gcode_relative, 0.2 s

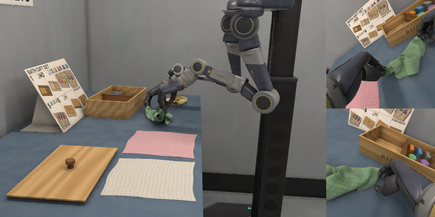R 465 -120 27, -1 37 -93, 100 1 0, 31, tips 15 24 124, 21 70 125, 4 69 125, -12 70 122, -28 72 109. L 385 96 94, 14 -10 -98, -99 -1 -14, 0, tips 15 -43 124, 22 -48 125, 6 -50 125, -13 -47 122, -28 -49 109. Base. Camera 262 1563 475, 9 -96 -26, -100 -10 2

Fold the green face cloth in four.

T1 G91 G1 X0.1 Y0.1 Z0.9 A0.0 B0.0 C0.0 S30.0
T2 G91 G1 X-0.4 Y0.3 Z0.3
